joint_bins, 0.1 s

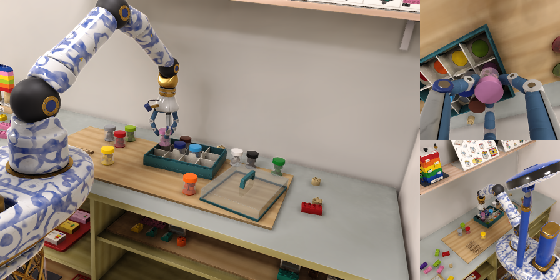R joints 7 46 -3 85 3 50 -51, 587 -87 109, -1 0 -100, 76 64 -1, 37, tips 0 -28 145, 23 12 145, -23 13 145. Torso joints 577. Base. Camera -629 -697 625, 88 31 -36, 36 -93 10

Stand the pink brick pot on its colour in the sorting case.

127 132 128 127 128 125 129 41 128 128 128 128 128 128 128 128 128 128 128 128 128
